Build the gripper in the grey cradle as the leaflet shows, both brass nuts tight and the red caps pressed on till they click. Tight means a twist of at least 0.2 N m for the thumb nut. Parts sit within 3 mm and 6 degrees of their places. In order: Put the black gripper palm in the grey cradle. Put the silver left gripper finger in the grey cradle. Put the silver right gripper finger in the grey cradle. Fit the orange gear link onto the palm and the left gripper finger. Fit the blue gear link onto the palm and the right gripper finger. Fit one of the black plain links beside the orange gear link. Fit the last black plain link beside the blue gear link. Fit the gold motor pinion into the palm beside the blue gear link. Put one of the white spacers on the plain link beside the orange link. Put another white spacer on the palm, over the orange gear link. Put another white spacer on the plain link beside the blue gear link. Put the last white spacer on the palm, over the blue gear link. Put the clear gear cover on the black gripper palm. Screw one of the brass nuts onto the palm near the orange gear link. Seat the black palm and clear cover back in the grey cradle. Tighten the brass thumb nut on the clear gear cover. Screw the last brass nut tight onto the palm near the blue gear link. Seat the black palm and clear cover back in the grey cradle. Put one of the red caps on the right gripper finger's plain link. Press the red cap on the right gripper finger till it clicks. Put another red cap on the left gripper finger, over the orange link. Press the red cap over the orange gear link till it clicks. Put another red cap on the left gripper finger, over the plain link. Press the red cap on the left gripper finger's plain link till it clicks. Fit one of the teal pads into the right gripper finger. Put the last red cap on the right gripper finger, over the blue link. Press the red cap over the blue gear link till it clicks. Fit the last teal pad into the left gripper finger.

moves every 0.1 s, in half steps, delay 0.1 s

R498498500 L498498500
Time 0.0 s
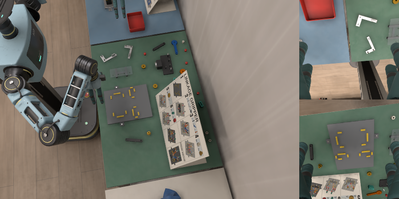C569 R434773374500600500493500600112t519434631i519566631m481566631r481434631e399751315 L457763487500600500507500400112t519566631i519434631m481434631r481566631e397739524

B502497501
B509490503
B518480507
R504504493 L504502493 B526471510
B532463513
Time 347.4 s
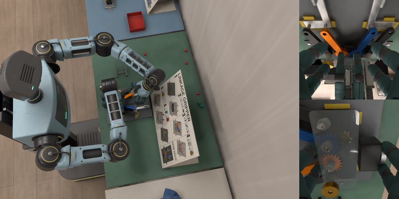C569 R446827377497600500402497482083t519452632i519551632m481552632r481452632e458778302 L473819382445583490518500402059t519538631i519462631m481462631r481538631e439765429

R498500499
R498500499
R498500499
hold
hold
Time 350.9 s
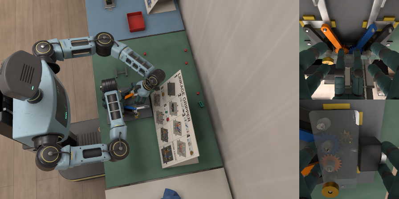C569 R446829378497600499401497483083t519452632i519552632m481552632r481452632e458779303 L473819382445583490518500402059t519538631i519462631m481462631r481538631e439765429

R498498499i499455496
R496498499502500500500
R496500499
R498500499
R498502499
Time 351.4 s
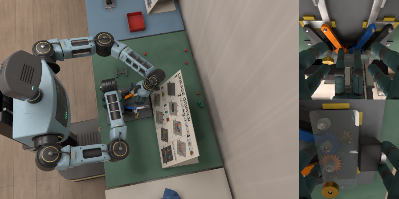C569 R446829378497600499401497483083t519452632i519552633m481552632r481452632e458779302 L473819382445583490518500402059t519538631i519462631m481462631r481538631e439765429

R498502499
hold
hold
hold
hold
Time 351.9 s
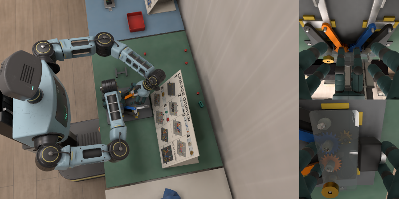C569 R445830378497600499401497483083t519452632i519552633m481552632r481452632e458780302 L473819382445583490518500402059t519538631i519462631m481462631r481538631e439765429

hold
hold
hold
hold
hold
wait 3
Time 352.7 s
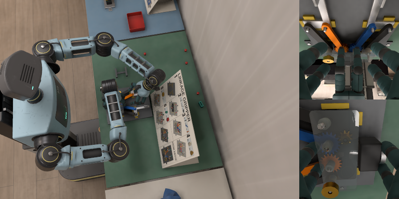C569 R445830377497600500401497483083t519452632i519552633m481552632r481452632e458780302 L473819382445583490518500402059t519538631i519462631m481462631r481538631e439765429

hold
hold
hold
hold
hold
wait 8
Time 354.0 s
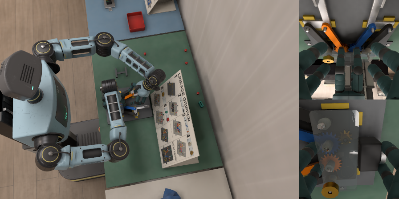C569 R445830377497600500401497483083t519452632i519552633m481552632r481452632e458780302 L473819382445583490518500402059t519538631i519462631m481462631r481538631e439765429

R498498500
R498500500
R498502500
R498502500
hold
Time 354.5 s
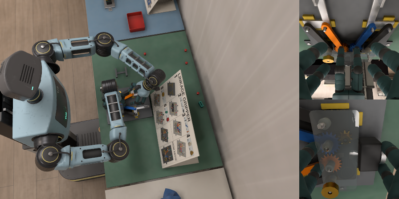C569 R445830377497600500402497483083t519452632i519552633m481552632r481452632e458780302 L473819382445583490518500402059t519538631i519462631m481462631r481538631e439765429

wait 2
R498500500
R498496500
hold
R500494498
hold
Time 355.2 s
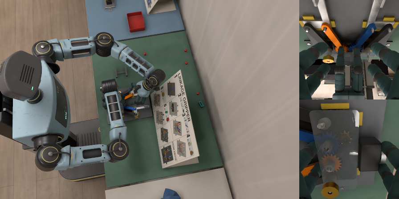C569 R446830377497600500402497483083t519452632i519552633m481552632r481452632e458780302 L473819382445583490518500402059t519538631i519462631m481462631r481538631e439765429

hold
R500496498
hold
R500498498
hold
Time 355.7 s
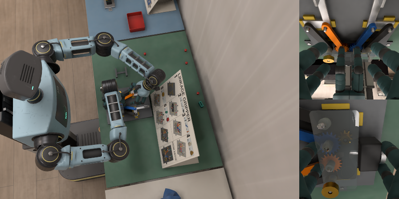C569 R446830377497600499402497483083t519452632i519552633m481552632r481452632e458780302 L473819382445583490518500402059t519538631i519462631m481462631r481538631e439765429

R498498499
hold
hold
hold
hold
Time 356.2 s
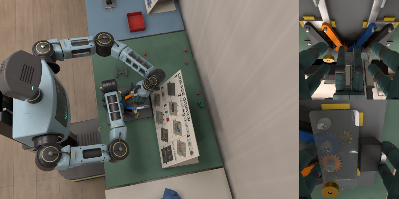C569 R446831377497600499402497483083t519452632i519552633m481552632r481452632e458780302 L473819382445583490518500402059t519538631i519462631m481462631r481538631e439765429

hold
hold
R498498500498500499500
hold
R498498500496500499500
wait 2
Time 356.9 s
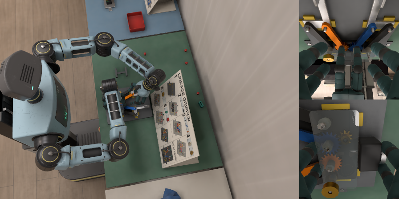C569 R446831377497600497402497483083t519452632i519552633m481552632r481452632e457779303 L473819382445583490518500402059t519538631i519462631m481462631r481538631e439765429

hold
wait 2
R498500499t500523499i499459496m499471499r499533496
Rt500510500i500481501m500487501r500515500
Rt500499500i500501500m500501500r500499500
Rt500497500i500503500m500503500r500497500
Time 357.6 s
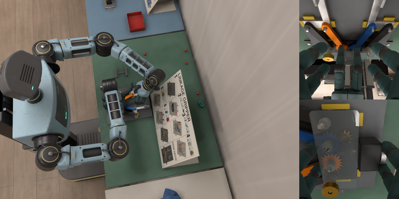C569 R446831378497600497402496483085t519451632i519552632m481553632r481451632e457779304 L473819382445583490518500402059t519538631i519462631m481462631r481538631e439765429

Rt500496500i500504500m500504500r500496500
Rt500492500i500507500m500507500r500492500
Rt500492499i500509499m500508499r500491499
Ri500510498m500507499r500494499
Ri500503499m500502500
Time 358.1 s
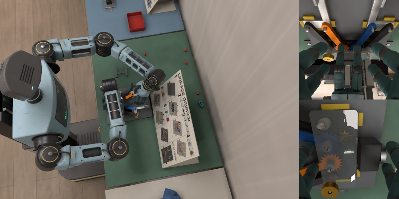C569 R446831378497600497402497483100t519443632i519559632m481560632r481444632e457779304 L473819382445583490518500402059t519538631i519462631m481462631r481538631e439765429

Ri500498500m500498500r500499500
Ri500496500
hold
hold
R500494500
R500490500
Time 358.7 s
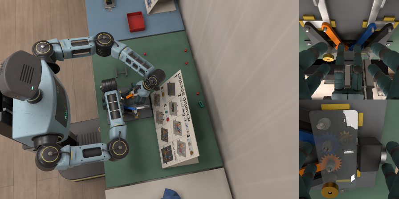C569 R446831377497600497401497483103t519440631i519560631m481560631r481441631e457779304 L473819382445583490518500402059t519538631i519462631m481462631r481538631e439765429

R498482499
R498474499
R498466499
R500458498
R498456499
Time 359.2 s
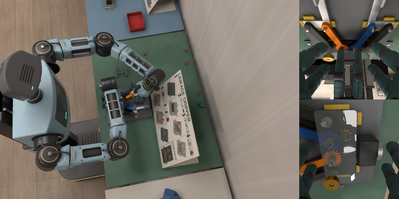C569 R446827378497600497401497483103t519440631i519560631m481559631r481441631e458778304 L473819382445583490518500402059t519538631i519462631m481462631r481538631e439765429

R498458499
R498466500
R498474500e507478504
Re507480502
R500490498
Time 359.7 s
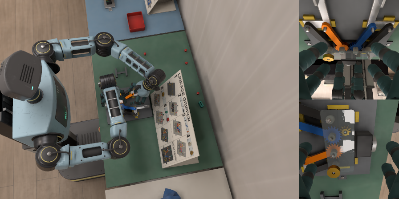C569 R446820378497600497401497483103t519440631i519560631m481559631r481441631e459775304 L473819382445583490518500402059t519538631i519462631m481462631r481538631e439765429

hold
hold
hold
R501494487t500506500i500495500m500495500r500506500 L494498499501488498500t500494500i500506500m500506500r500494500
R503486470t500512500i500489500m500489500r500512500e511482470 L490498502502472493500t500488500i500512500m500512500r500488500
R510472440t500512500i500489500m500489500e520466439 L481498507507442486500t500498500i500502500m500502500r500498500
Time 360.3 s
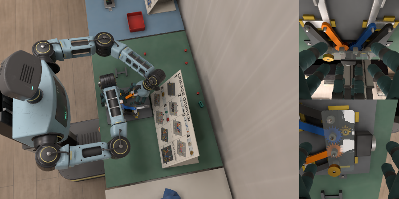C569 R446819377497600497401497483101t519442631i519559631m481559631r481441631e460773304 L473819382446583489520500402058t519537631i519463631m481463631r481537631e438765429

R515460408501500498500t500512500i500489500m500489500r500511500 L472498511509414479500t500493499i500512498m500512498r500488498
R521444375t500512500i500489500m500489500r500511500e518444378 L462496513515392476500t500496500i500504500m500505500r500495500
R522434355500500498500t500512500i500489500m500489500r500511500e507440352 L456494513519380477500i500505500
R523434350500500498500t500512500i500489500m500489500r500511500e492440350 L453492511524374480500t500494499i500508499m500509498r500491498
R520440361498500499500t500512500i500489500m500489500r500511500e479458363 L451492510527372483500t500486496i500521494m500521493r500478493
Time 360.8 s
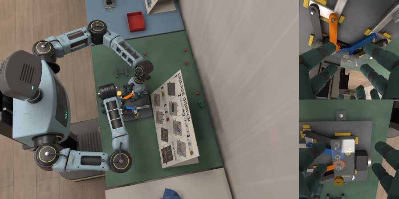C569 R449812362499600498401498483068t519460631i519544631m481544631r481457631e463765285 L469820384465590474562501422037t519527631i519474630m481474631r481526631e427765449

R515454391498500499500t500512500i500488500m500488500r500512500e475470397 L451494510528372487500t500500501i500499500m500499500r500501500
R511466425t500505500i500488500m500488500r500512500 L453496509529372493500t500504501i500494502
R506480457t500505500i500495500m500495500r500506500 L453496509531372499500
R503490479t500502500i500494500m500494500r500506500 L455496509530372505500
Rt500504499i500495499m500495499r500505499 L457496508530370511500
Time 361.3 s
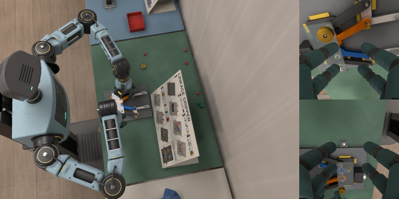C569 R452802340500600499401500483037t519475631i519528632m481528632r481473632e459758265 L461819386499598478600501498029t519524631i519478630m481478630r481521630e417761461

Rt500508498i500488497m500488497r500512497 L459496510529370518500
Rt499500500i500498500m500498500r500501500 L459496510526370522500
Rt500498500 L462496511523372527500
Rt500496501m500504501 L464498511520376530500
Ri500502500 L467498510513382530500
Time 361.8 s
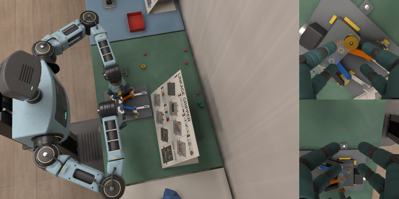C569 R453802338500600498401500483026t518479631i519521631m481521631r481479631e459758264 L452818389498600500558501582034t519525631i519475631m481475631r481525631e420762458

L475498508508404525500
L481498507505430519500
L489498505503458512500
hold
hold
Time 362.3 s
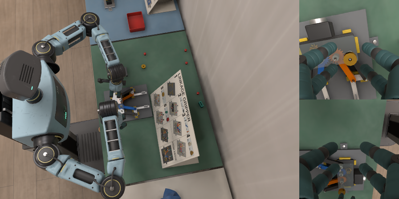C569 R453802338500600498401500483030t518477631i519523631m481523631r481477631e459758264 L447818391482598500499500600034t519525631i519475631m481475631r481525631e420763458

L498500499
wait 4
L498500500
hold
hold
L498512500
L498522500
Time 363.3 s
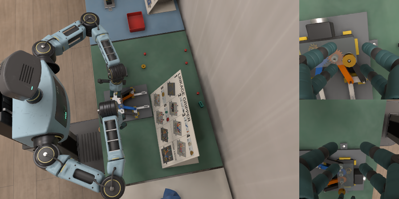C569 R453802338500600498401500483030t518477631i519523631m481523631r481477631e459758264 L447818391481598499496500600034t519525631i519475631m481475631r481525631e419764458

L500532500
L500534500
L500530500
L498526500500500500500
L498520500
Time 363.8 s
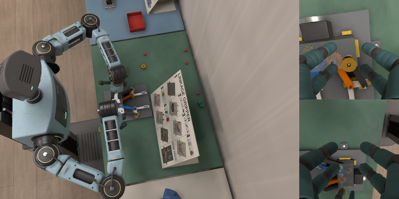C569 R453802338500600498401500483030t518477631i519523631m481523631r481477631e459758264 L447824391481598499496500600034t519525631i519475631m481475631r481525631e419766457

L498514500
hold
hold
hold
hold
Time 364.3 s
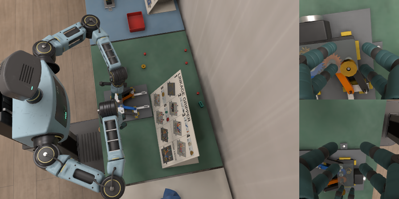C569 R453802338500600498401500483030t518477631i519523631m481523631r481477631e459758264 L447827391481598499496500600034t519525631i519475631m481475631r481525631e419767457

L498500499t500489500i500510500m500511500r500490500
Lt500498499i500505498m500504499r500496499
Lt500497500i500504500m500503500r500497500
Lt500496500i500505500r500495500
Lt500497501i500503501m500499501r500496501
Lt500496500i500504500m500499500r500499500
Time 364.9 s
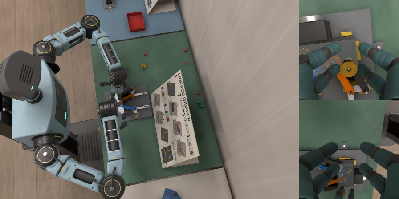C569 R453802338500600498401500483030t518477631i519523631m481523631r481477631e459758264 L447827391481598499496500600022t519520631i519481631m481479631r481520631e419767457

L498498499500504500500t500499500i500503499m500504499r500496499
L498500499500510500500t500495498i500508497m500510497r500490496
L499500502500526500500t500492496i500513494m500516495r500484494e507492496
L499500504500542500500t500492496i500513494m500516494r500483493
L499498506500566500500t500495498i500508496m500515495r500484494
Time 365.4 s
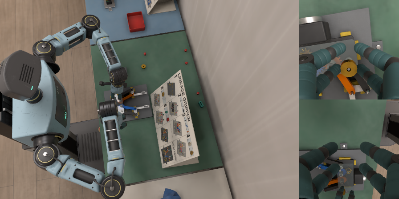C569 R453802338500600498401500483030t518477631i519523631m481523631r481477631e459758264 L447827391481598500499500600010t519514630i519488630m481481630r481518631e419767457

L500498508500584500500
L502498510500598500500t500499500
L505498511500604500500
L508498508500608500500
L508498508500608500500
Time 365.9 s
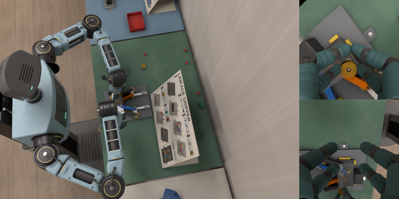C569 R453801338500600498401500483030t518477631i519523631m481523631r481477631e459758264 L447827393483598509547500588000t519509628i519496626m481482630r481518631e422765455

L510498506500608500500
L510498506500608500500e508480498
L511498503500608500500
L511498502500608498500
L510498500500608498500
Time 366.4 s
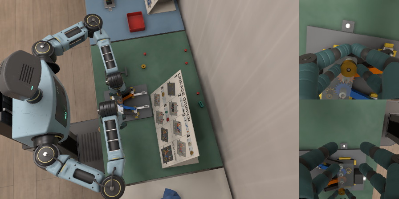C569 R453802338500600498401500483030t518477631i519523631m481523631r481477631e459758264 L450827395494598518597501526000t519509628i519496626m481482630r481517631e423762454

L510498498500608500500
L511498495500608500500
L511498493500608500500
L508498492500608500500
L508498490500608500500e489480515
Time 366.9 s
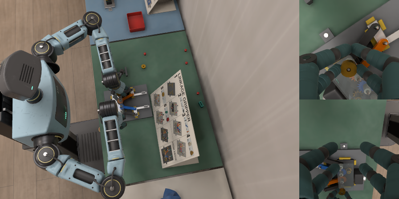C569 R453802338500600498401500483030t518477631i519523631m481523631r481477631e459758264 L453827395507598518592501461000t519509628i519496626m481482630r481517631e423759456

L505498488500608500500e487480515
L500498484500608500500e486478518
L493498481500610500500t500496499i500505499m500516494r500482493
L487498479499610502500m500514495
L480500478499610504500r500482493
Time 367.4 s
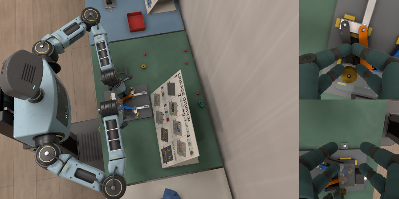C569 R454802339500600498401499483030t518477631i519523631m481523631r481477631e459758264 L458827394519598508536500407000t519509628i519496626m481486629r481517631e420755459

L472502480499612504500r500484494
L467504483501612504500t500506503i500489504m500494503r500502501
L472504488500610502500m500493504r500507503
L475508492500610502500r500508504
L482508494500608502500m500498502r500506503e490492509
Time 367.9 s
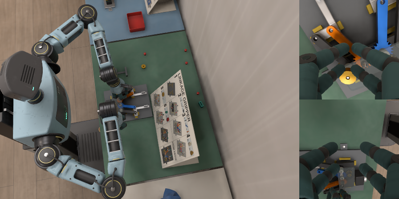C569 R453802338500600498401500483030t518477631i519523631m481523631r481477631e459758264 L457826389519598495469501405002t519511629i519493628m481486630r481510629e417753461

L483506498499608502500r500505502e493486506
L487500497499608502500m500503499
L486500495498608500500m500504498r500498499
L486500493500608500500m500505498r500497499
L486500495500608500500r500495499
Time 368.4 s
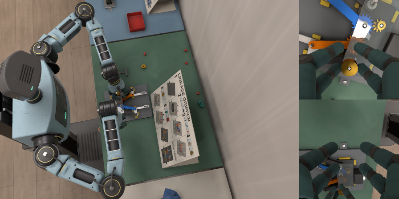C569 R453801338500600498401500483030t518477631i519523631m481523631r481477631e459759264 L453827388508598483410500457013t519514631i519485631m481482633r481520633e415751463

L485498497500608500500m500505498r500495499
L485498499500608500500m500506498r500494498
L486498501500602500500m500506498r500493498
L490498500500576500500m500507498r500492498
Lr500491497
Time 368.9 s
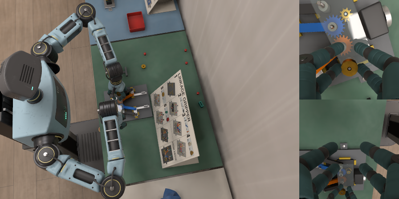C569 R453801338500600498401500483030t518477631i519523631m481523631r481477631e459759264 L450827388495598482404500529013t519514631i519485631m481482632r481519632e417751461

Lm500508497r500490497
Lr500489497
Lm500509497
Lr500488496
Lm500510497r500487496
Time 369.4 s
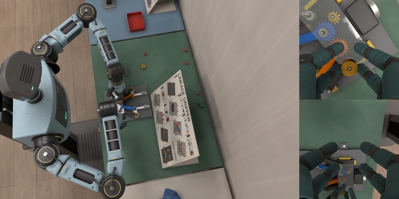C569 R453801338500600498401500483030t518477631i519523631m481523631r481477631e459759264 L449827388491598483411500546013t519514631i519485631m481483632r481519632e418751461

Lt500507500i500494500m500504497r500493496
Lt500511500i500489500m500498497r500499496
Lm500496497r500501496
Lm500496498r500501497
Lm500495500r500502499
L498500500m500496501r500503500
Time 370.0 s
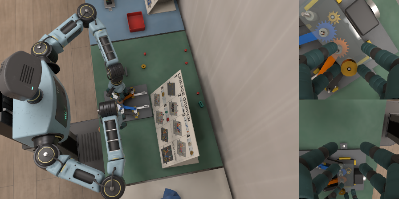C569 R453801338500600498401500483030t518477631i519523631m481523631r481477631e459759264 L449827388491598483411500546032t519524631i519476631m481480629r481520629e418751461

Lm500497502r500504501
Lr500504502
Lm500499501
hold
L498500499500498500500r500501501
L501500498500480500500e500496500
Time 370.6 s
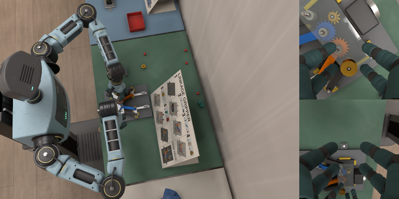C569 R453802338500600498401500483030t518477631i519523631m481523631r481477631e459759264 L449827388491598483411500546035t519525631i519474631m481475631r481525631e418751461

L503500497500458500500
L508498498500420500500
L512500499500386500500
L515498501500364500500e486500512
L515498503500352500500e491502506
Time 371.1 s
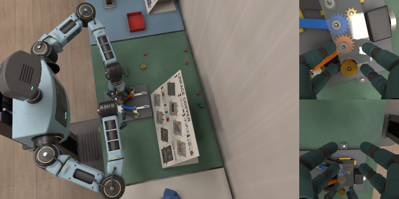C569 R453802338500600498401500483030t518477631i519523631m481523631r481477631e459758264 L451827387499598481400500503035t519525631i519474631m481475631r481526631e417751462

L514498507500348498500e497500503
L513500509500346498500
L511500512500346498500
L508498515500346498500
L504498516500346498500
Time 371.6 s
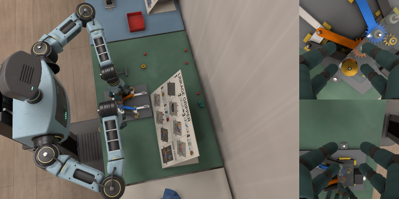C569 R453802338500600498401500483030t518477631i519523631m481523631r481477631e459759264 L454827389516598490447500415035t519525631i519474631m481475631r481526631e416752462

L502498516500346498500
L497498515500346498500e525518477
L494500516502346500500e529514474
L489500515502346500500
L487500514502346500500
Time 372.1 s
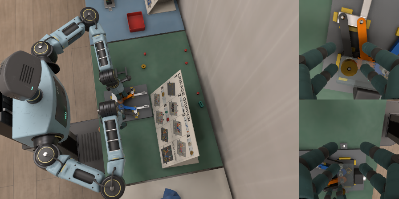C569 R453801338500600498401500483030t518477631i519523631m481523631r481477631e459758264 L455827393516598509547500412035t519525631i519474631m481475631r481526631e420755459

L484498510502346500500
L481498507502346500500
L480498503502346500500
L479500499502346500500e506522490
L481500497502346500500e501518496
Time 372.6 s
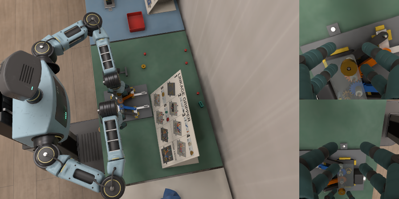C569 R453802338500600498401500483030t518477631i519523631m481523631r481477631e459758264 L452827395502598519599500487035t519525631i519474631m481475631r481526631e423760455

L482500492500346500500
L485498489500346500500
L486500487500346502500
L488500484500346502500
L492500483500354500500
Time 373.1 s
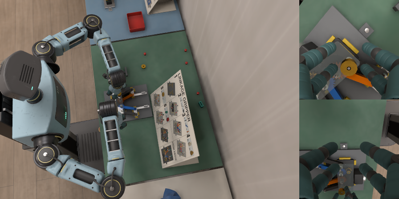C569 R453802338500600498401500483030t518477631i519523631m481523631r481477631e459758264 L448827393484598509551500586035t519525631i519474631m481475631r481526631e422764455

L495498489500394500500
L496498493500440500500
hold
hold
hold
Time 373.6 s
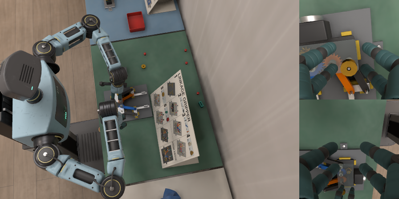C569 R453802338500600498401500483030t518477631i519523631m481523631r481477631e459758264 L447827391481598499496500600035t519525631i519474631m481475631r481526631e419767457

hold
L498500500500500500500t500494500i500505500m500506500r500494500
Lt500498500i500502500m500502500r500498500
Lt500495499i500508498m500508498r500492498
Lt500495500i500504500m500505500r500495500
Lt500496500r500495500
